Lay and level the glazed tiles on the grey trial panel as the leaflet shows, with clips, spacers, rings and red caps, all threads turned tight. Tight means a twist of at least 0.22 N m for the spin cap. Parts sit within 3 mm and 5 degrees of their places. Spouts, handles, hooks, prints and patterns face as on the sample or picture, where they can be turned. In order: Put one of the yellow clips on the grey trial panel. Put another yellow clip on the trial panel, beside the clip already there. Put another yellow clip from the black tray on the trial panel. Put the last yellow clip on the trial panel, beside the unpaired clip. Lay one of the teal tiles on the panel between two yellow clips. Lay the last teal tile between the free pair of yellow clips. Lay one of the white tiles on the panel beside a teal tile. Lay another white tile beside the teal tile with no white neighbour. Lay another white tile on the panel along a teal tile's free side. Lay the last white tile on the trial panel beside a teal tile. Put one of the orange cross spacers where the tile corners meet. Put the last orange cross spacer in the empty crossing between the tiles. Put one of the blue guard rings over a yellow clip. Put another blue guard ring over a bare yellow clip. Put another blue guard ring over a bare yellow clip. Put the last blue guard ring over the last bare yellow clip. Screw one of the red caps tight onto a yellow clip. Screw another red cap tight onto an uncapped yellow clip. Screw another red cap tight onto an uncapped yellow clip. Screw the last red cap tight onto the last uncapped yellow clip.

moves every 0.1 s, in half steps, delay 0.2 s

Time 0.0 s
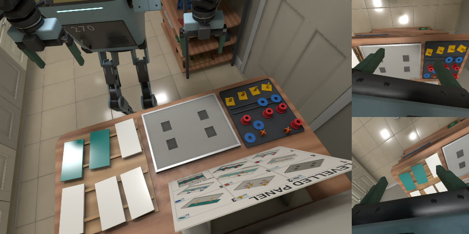C560 R412601360500600500600500502110e338565375 L517618382500600501600500502110e549568452

hold
B501501501
B502505503
B504510507
B506515511
B508520514
B509525516
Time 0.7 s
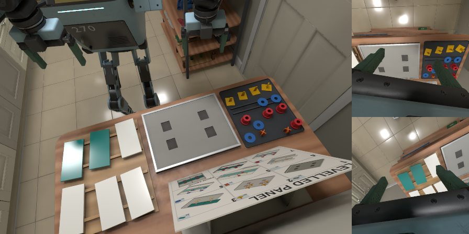C560 R416601359500600500600500504110e344565373 L521618383500600501600500504110e553568453

B511528519
B512531522
B513534523
B513536524
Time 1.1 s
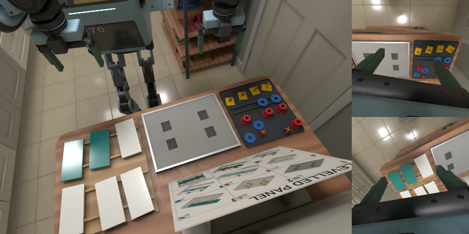C560 R433601356500600500600500509110e361565365 L536618385500600501600500509110e565568457

B514537525
B514537526
B514537526
B514537525
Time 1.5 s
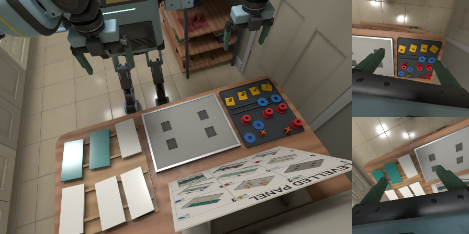C560 R457601352500600500599500516110e385565356 L558618389500600501599500516110e582568464

B513535524
B512533523
B511530521
B510526518
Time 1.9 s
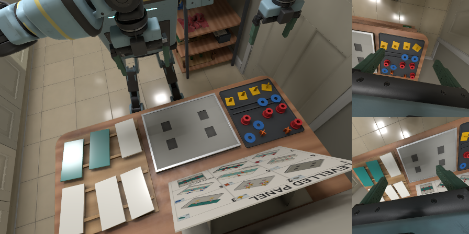C560 R481601351500600500597500524110e408565350 L579618395500600501597500524110e597568471

B509522515
B508518512
B505513509
B503508506
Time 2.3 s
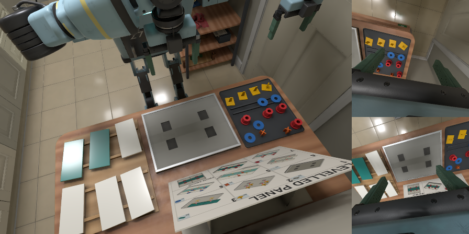C560 R498601351500600500596500529110e424565346 L594618401500600501596500529110e607568477

hold
hold
hold
hold
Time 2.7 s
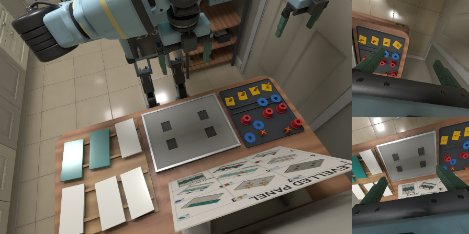C560 R503601351500600500595500530110e427565346 L598618402500600501595500530110e608568478

hold
E498500
E481500
E452500
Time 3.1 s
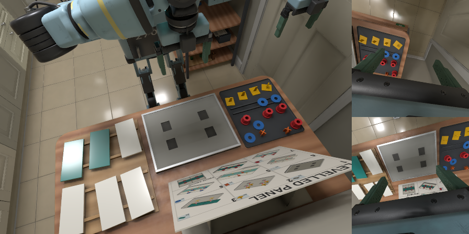C560 R502601351500600500595500530110e427565346 L597618402500600501595500530110e608568478

E419500
E398500
E396500
E415500
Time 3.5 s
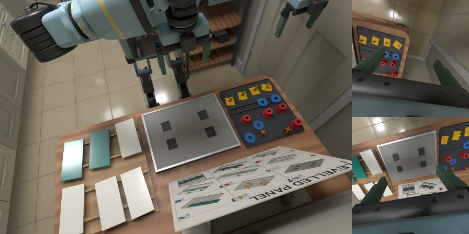C560 R502601351500600500595500530110e427565346 L597618402500600501595500530110e608568478

hold
hold
hold
hold
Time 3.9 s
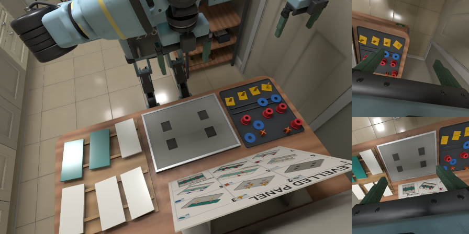C560 R502601351500600500595500530110e427565346 L597618402500600501595500530110e608568478

hold
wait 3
R501500502
R503500505503502497500
R504502509508506494500
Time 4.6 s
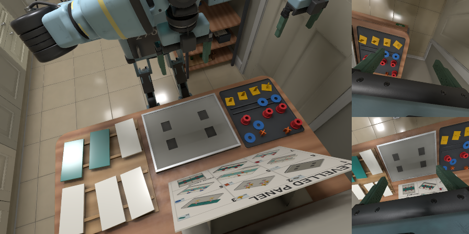C560 R502601351500600500595500530110e427565346 L597618402500600501595500530110e608568478

R507502512513508491500e490502497
R510502517515510490500e486500498
R510500522518514488500e484500497
R513498527523518486500e481506494
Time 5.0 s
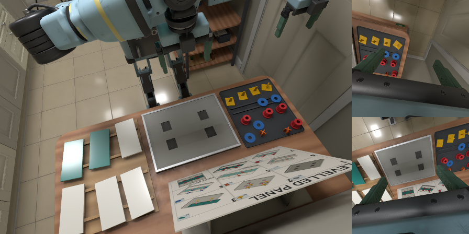C560 R504602354506599508597492524110e426565345 L597618402500600501595500530110e608568478

R516494530528520483500e477508493
R517490534532522482500e477508493
R519484537537526481500e471508494
R521476537540530482500e471510494
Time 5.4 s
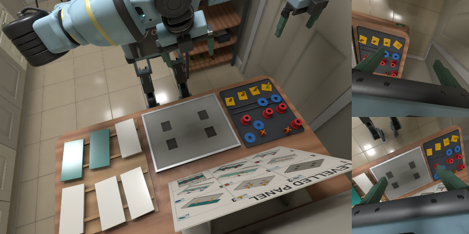C560 R507600361520595526597478507110e421566344 L597618402500600501595500530110e608568478

R521468535547534482500e467514493
R522460531551538483500e462514493
R523452528557540483500e462512495
R522442523563542485500e462514495
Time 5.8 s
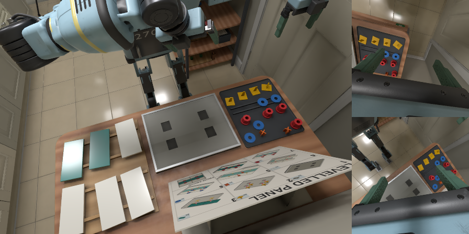C560 R512594368540578547591469473110e414569343 L597618402500600501595500530110e608568478

R520434510568544488500e457516496
R519424499572546489500e457514498
R516424482577548493500e455522497
R512420466583550495500e454520499
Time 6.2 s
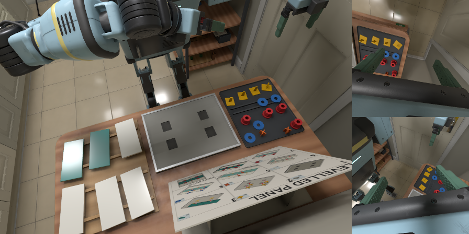C560 R516580371565546561573485433110e405571342 L597618402500600501595500530110e608568478

R507422448588550496500e452522501
R501426432591548495500e449520504
R494438413594548498500e453520505
R486450396600548500500e450520508
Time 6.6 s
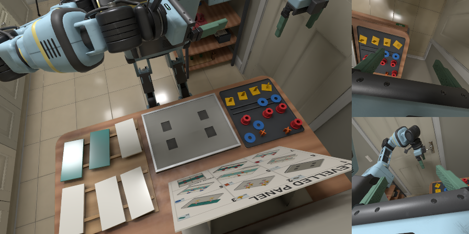C560 R518563360587507549544534417110e395575342 L597618402500600501595500530110e608568478

R474466386602548498500
R465488377602546498500
R455506373604546499500
R446532370606546499500
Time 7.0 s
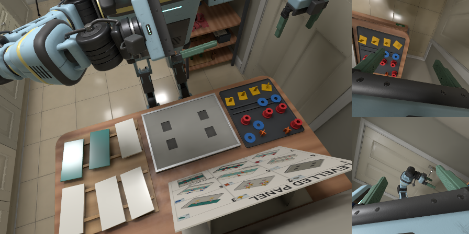C560 R513556336598484511519587454110e384580344 L597618402500600501595500530110e608568478

R434554375604548499500
R424576380600550500500
R416594388596550499500e457522519
R405608398592552499500e464526517
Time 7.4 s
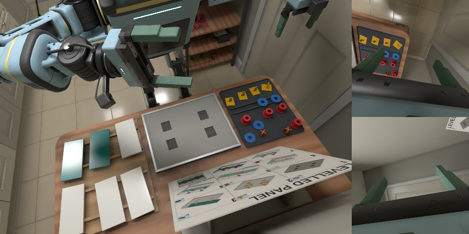C560 R499567309593493465515596523110e374583348 L597618402500600501595500530110e608568478

R397620410587554502500e463522519
R387624424582556503500
R382628441576556505500
R378626461571556506500
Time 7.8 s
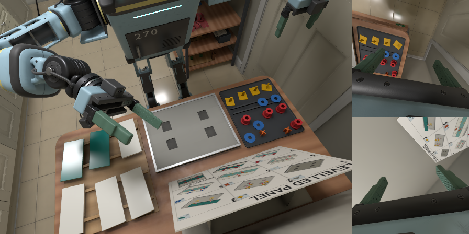C560 R480589292576522439531570565110e368587351 L597618402500600501595500530110e608568478

R381622480569554507500
R382618499566552509500
R387608517562548509500
R394598530557544510500
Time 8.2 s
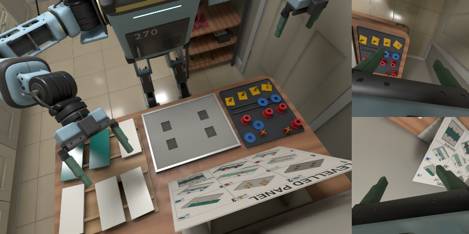C560 R451619285544564437562530573110e359592357 L597618402500600501595500530110e608568478

R403586539553540511500
R410576547551538512500
R419564551547534511500
R426554554543532510500
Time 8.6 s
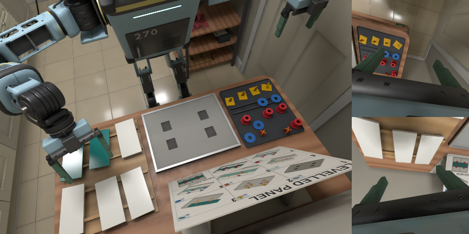C560 R429637293521588458581509558110e355594361 L597618402500600501595500530110e608568478

R437544553538528511500
R446534549535524510500
R454526545529520508500
R462520539525516507500
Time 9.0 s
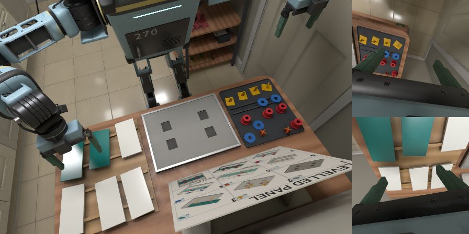C560 R415647305507598482592501540110e352596364 L597618402500600501595500530110e608568478

R469516535521514506500
R476512526515510504500
R482506518511506505500
R490502512507504504500
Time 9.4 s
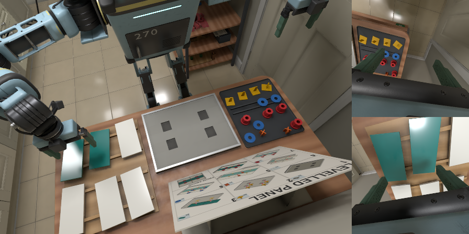C560 R408651312501600497595500530110e350596366 L597618402500600501595500530110e608568478

hold
hold
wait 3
L503504503
L505506504499498502500
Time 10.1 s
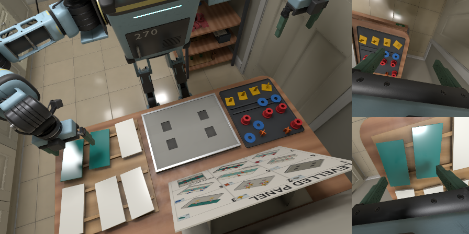C560 R407651314500600500596500529110e350597366 L597618402500600501595500530110e608568478

L507510504
L509512505497498503500e501514511
L510516507497498503500
L510518507497498503500
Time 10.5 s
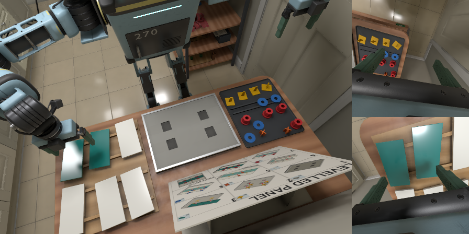C560 R407651314500600500596500529110e350597366 L599620403498600500595502531110e609571480

R500500500 L510522507498500506500
L509526505498500506500e507534510
L506530502496500505500e508540509
L504532501496502505500e508542509
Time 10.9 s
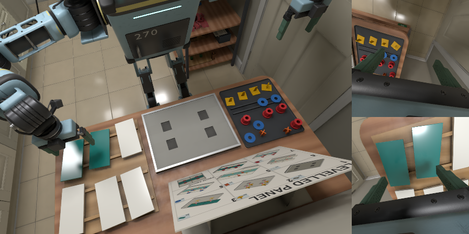C560 R407651314500600500596500529110e350597366 L601625404494600498595506532110e610577482

L501534498498504506500e508538500
L496536493498506508500e509542496
L493538488498508508500e510544495
L490534485496510505500e510544488
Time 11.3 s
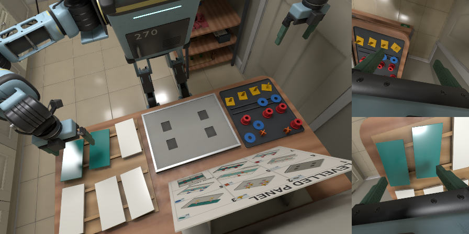C560 R407651314500600500596500529110e350597366 L601632404489599496595511529110e612586483

L487534482497512503500e509538482
L481534478499514502500e511534476
L480532476499514502500e508530471
L479528473498514501500e509528469
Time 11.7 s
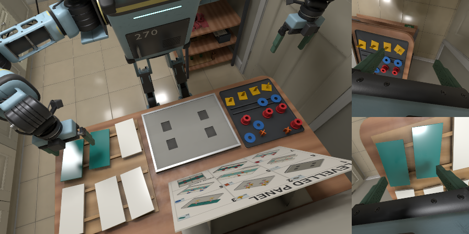C560 R407651314500600500596500529110e350597366 L598640400486599495597515520110e614594479

L477526472498516499500e508528465
L477522472499518498500e509524461
L479520471499518496500e507514460
L481516472500518494500e507504460
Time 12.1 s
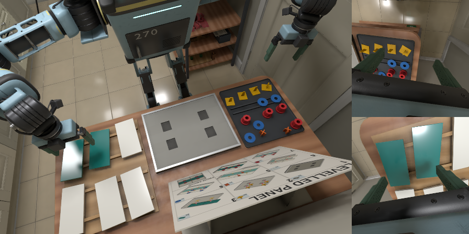C560 R407651314500600500596500529110e350597366 L594645395485599496598515510110e615599474

L482512474500516494500e505496462
L483510479500516492500e504494466
L487506480500516492500e502494465
L488506482502514492500e503490470
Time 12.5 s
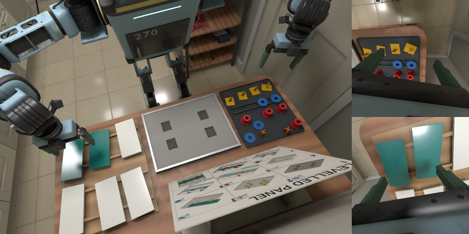C560 R407651314500600500596500529110e350597366 L589649389490599498599510496110e617600464

L492506483502512492500e501492473
L494502486500510492500e500492477
L495502488500508494500e501492484
L496500491500508494500e500492485
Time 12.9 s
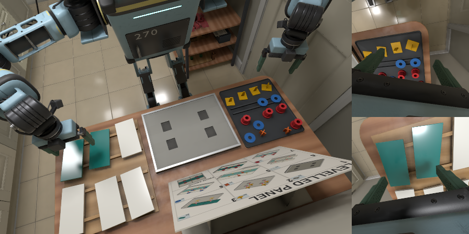C560 R407651314500600500596500529110e350596366 L588650385496600500599504486110e617598457

L500500494502506494500e501492490
L499500496501504496500
hold
hold
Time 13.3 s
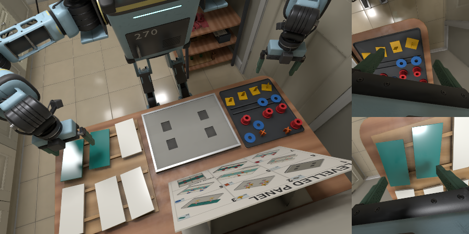C560 R407651314500600500596500529110e350596366 L587650383500600500598500482110e617597455

hold
L500510500
L501522498
L501536498
L500546500498500499460
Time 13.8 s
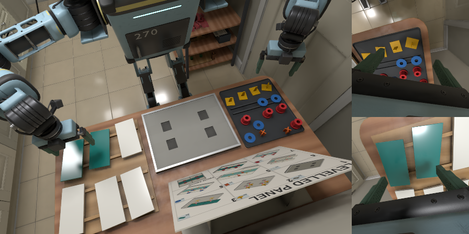C560 R407651314500600500596500529110e350597366 L587651383500600500598500482110e617597454

L500542500498500499460
L500530500500500500460
L498514499500500500460
L498504499500500500460
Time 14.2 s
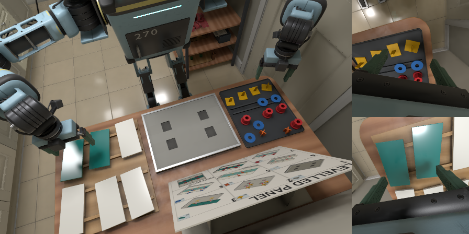C560 R407651314500600500596500529110e350597366 L587660383500600500598500482080e617599454

L500500500500500500461
hold
hold
L503504503
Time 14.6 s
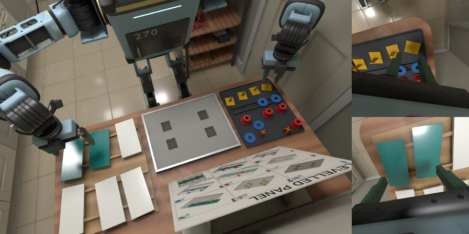C560 R407651314500600500596500529110e350597366 L587661383500600500598500481023e617600454

L505510504
L507512506
L507510506
L503506503
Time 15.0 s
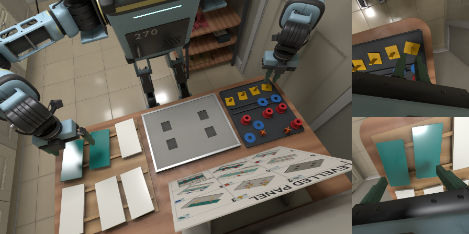C560 R407651314500600500596500529110e350597366 L588662384500600500598500482020e617600455

hold
hold
L500506500
L500514500
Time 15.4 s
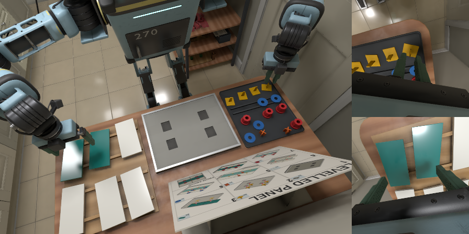C560 R407651314500600500596500529110e350597366 L588663384500600500598500482020e617600456

L500526500
L500530500
L500526500
L500514500
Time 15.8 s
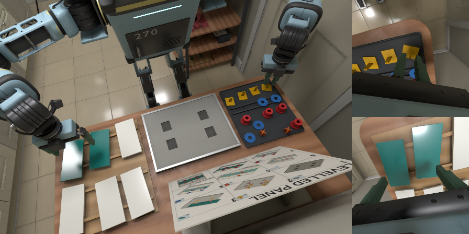C560 R407651314500600500596500529110e350597366 L588668384500600500598500481020e617601455

hold
L500502500
L500500500500500500480
L500500500
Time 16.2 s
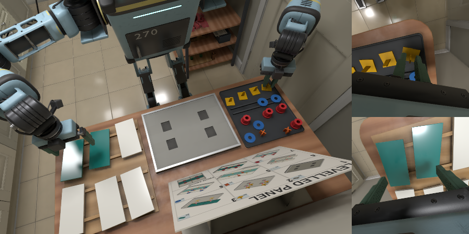C560 R407651314500600500596500529110e350597366 L588670384500600500598500481020e617602455

hold
hold
hold
hold
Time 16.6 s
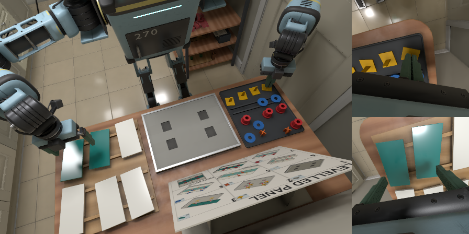C560 R407651314500600500596500529110e350597366 L588670384500600500598500482001e617602455

L500490500
L498478499
L496460499
L489450495500504500500
L466454480500512500500e500484471
L442470464500518500500e495486438
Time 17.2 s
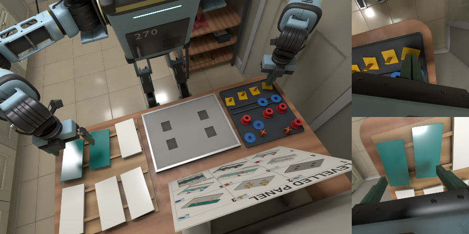C560 R407651314500600500596500529110e350597366 L588664384500600500598500481001e617600455

L422484453501524498500e490492418
L410492445500528500500e481496401
L405498441500530500500e474498395
L406498444500530500500e469500399
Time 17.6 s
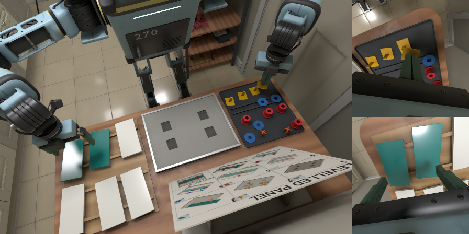C560 R407651314500600500596500529110e350596366 L574658376501600500594499467001e614598438

L404496443500530500500e458498399
L405496441500530500500e452498401
L405498441500530500500e443500402
L404500443499528502500e437500409
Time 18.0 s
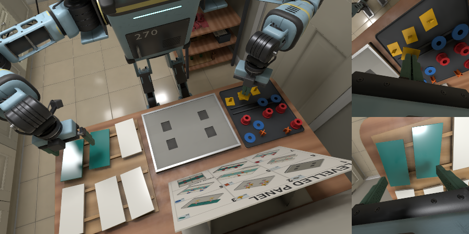C560 R407651314500600500596500529110e350597366 L554657363501600500585499447001e606598416

L405500441499528502500
L406504442500530500500
L404506443498530499500
L406506444498530499500
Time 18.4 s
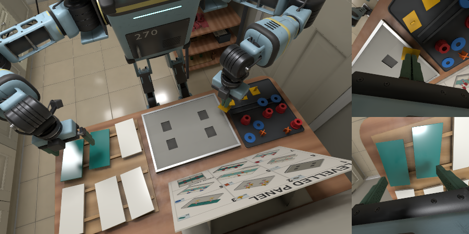C560 R407651314500600500596501529110e350597366 L533657351500600500571500430001e591598397

L406506442499530502500e413502440
L406508442499530502500e406500444
L406508442498530499500
L406508444498528499500
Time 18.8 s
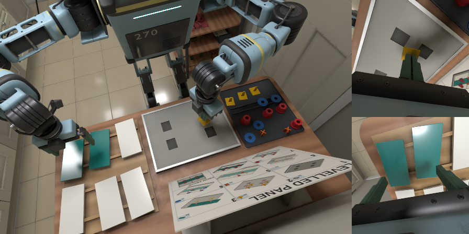C560 R407651314500600500596501529110e350597366 L513659338500600500553500415001e572599384

L411508447498526499500
L422510453500524500500
L447514466499518502500
L471518479498510501500
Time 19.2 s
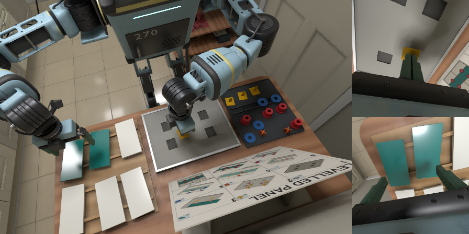C560 R407651314500600500596500529110e350597366 L493661327501600500535500406001e549601376

L490516491
L497512497
hold
hold
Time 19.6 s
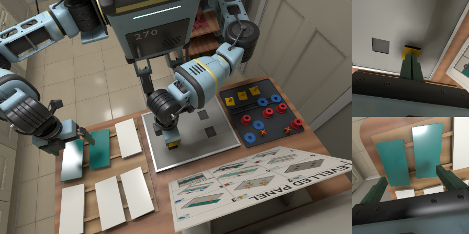C560 R407651314500600500596500529110e350597366 L487664323500600500528500404001e544603375

L502500501
hold
hold
L500502500
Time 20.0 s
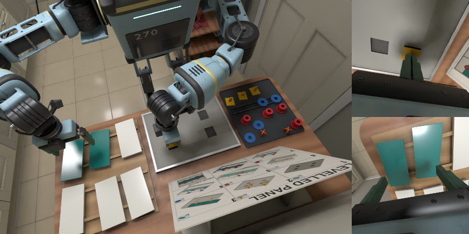C560 R407651314500600500596500529110e350597366 L488664323500600499529499404001e544604375

L501506498
L501510496
L499512496
L499512498
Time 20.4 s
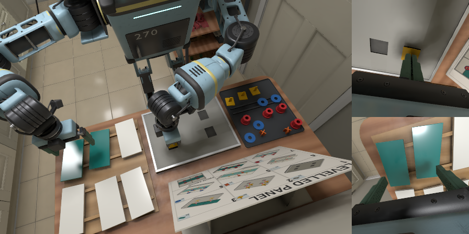C560 R407651314500600500596500529110e350597366 L488666322500600499529499404001e544604375

L500510500e498498499
L500508500502500501500
L500504500
L500504500
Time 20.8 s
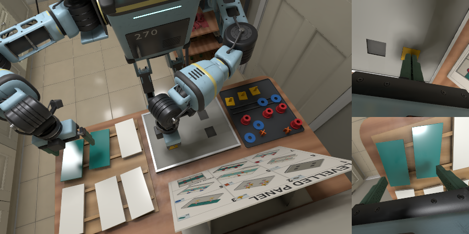C560 R407651314500600500596500529110e350597366 L488668322500600500529500404001e543605375

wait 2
L501500498
hold
L501500498
L501500498500500500512
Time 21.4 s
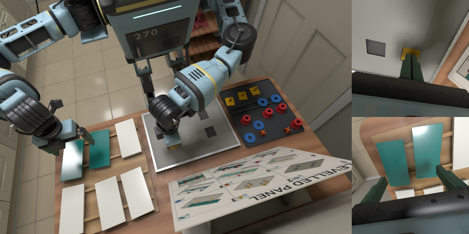C560 R407651314500600500596500529110e350597366 L488668322500600500529500404001e543605375

hold
hold
hold
hold
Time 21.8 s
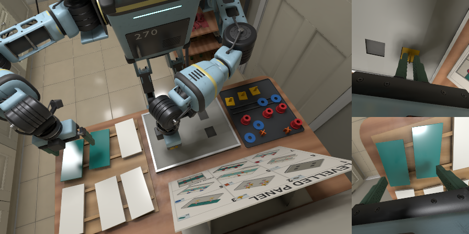C560 R407651314500600500596500529110e350597366 L488668322500600500529500404013e543605375

hold
L500490500
L500478500
L505464504
L513456512500502500507
L534460526500504500500
R500500500 L556472543501506498500
